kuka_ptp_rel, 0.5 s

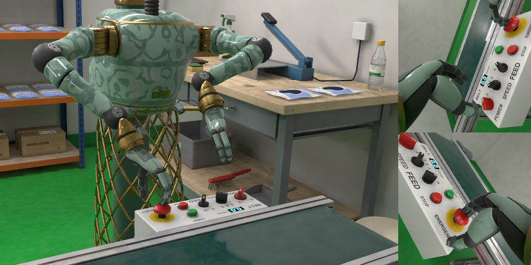R joints 86 50 59 96 34 25 -113, 464 -185 784, 9 3 -100, 93 34 9, 54, tips 13 5 104, 17 73 105, 4 72 105. L joints 90 12 70 100 39 73 -101, 449 7 853, 19 22 -96, -93 35 -11, 53, tips 12 -6 104, 18 -72 105, 3 -72 105. Torso joints 657. Camera 1409 -649 1236, -82 50 -27, 51 86 4

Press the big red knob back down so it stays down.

R: PTP_REL {A1 15.78, A2 8.36, A3 -4.02, A4 13.94, A5 12.64, A6 6.65, A7 -9.23}
R: GRIP(54.3)
R: SET_middle({middle_x 0.1, middle_y 0.1, middle_z -1.1})
L: PTP_REL {A1 0.28, A2 0.52, A3 -0.08, A4 1.93, A5 -0.52, A6 1.05, A7 1.02}
SET_torso({t1 0.9})
